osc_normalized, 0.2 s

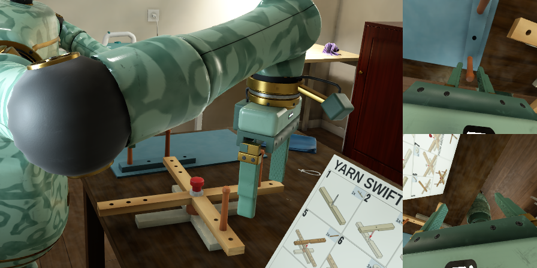R 419 -379 318, 0 -1 -100, -66 -75 1, 110. L 327 382 99, 1 0 -100, 14 -99 0, 34. Base. Camera 187 -877 585, 26 90 -34, 97 -26 5

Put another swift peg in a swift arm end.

[0.000, 0.000, 0.000, 0.000, 0.000, 0.000, -1.00, 0.000, 0.000, 0.000, 0.000, 0.000, 0.000, 0.85, 0.000, 0.000, 0.000]
